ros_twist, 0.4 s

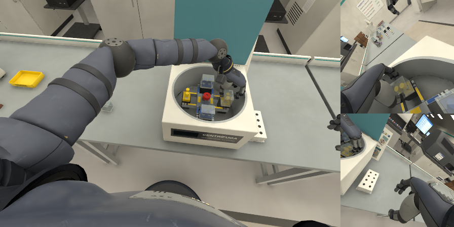R 373 -421 280, 0 0 -100, 99 -15 0, 50, tips 15 14 124, 24 78 125, 6 80 125, -10 41 66, -22 39 59. L 554 -149 178, 1 -1 -100, -8 100 -1, 34, tips 15 -21 124, 24 -70 125, 7 -70 124, -11 -43 56, -22 -42 51. Base. Camera 113 15 665, 52 11 -85, 21 -98 0

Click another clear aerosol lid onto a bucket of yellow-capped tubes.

right_twist: {linear: {x: 0.000, y: 0.000, z: 0.000}, angular: {x: 0.00, y: 0.00, z: 0.00}}
right_gripper: {position: 0.050}
right_thumb: {thumb_x: 0.000, thumb_y: 0.000, thumb_z: 0.000}
right_index: {index_x: 0.000, index_y: 0.000, index_z: 0.000}
right_middle: {middle_x: 0.000, middle_y: 0.000, middle_z: 0.000}
right_ring: {ring_x: 0.000, ring_y: 0.000, ring_z: 0.000}
right_little: {little_x: 0.000, little_y: 0.000, little_z: 0.000}
left_twist: {linear: {x: 0.000, y: 0.000, z: 0.058}, angular: {x: 0.00, y: 0.00, z: 0.00}}
left_gripper: {position: 0.041}
left_thumb: {thumb_x: -0.004, thumb_y: 0.069, thumb_z: 0.016}
left_index: {index_x: 0.004, index_y: -0.040, index_z: 0.008}
left_middle: {middle_x: 0.002, middle_y: -0.038, middle_z: 0.010}
left_ring: {ring_x: 0.000, ring_y: 0.000, ring_z: 0.000}
left_little: {little_x: 0.000, little_y: 0.000, little_z: 0.000}
cmd_vel: {linear: {x: 0.000, y: 0.000}, angular: {z: 0.000}}
